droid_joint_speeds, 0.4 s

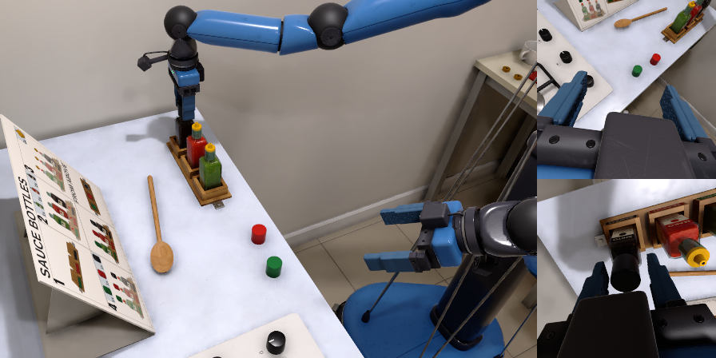R joints 30 58 34 0 -92 155, 641 -536 134, 0 0 -100, 8 100 0, 50. L joints 2 12 125 42 -95 -34, 549 86 273, 51 -65 -57, -79 -62 0, 94. Torso joints 793. Base. Camera 998 424 876, -40 -61 -69, -88 48 8

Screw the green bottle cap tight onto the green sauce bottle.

[-0.11, -0.10, 0.56, 0.00, -0.47, -0.48, 0.47, 0.00, 0.00, 0.00, 0.00, 0.00, 0.00, 0.00, 0.000, 0.000, 0.000, 0.000]
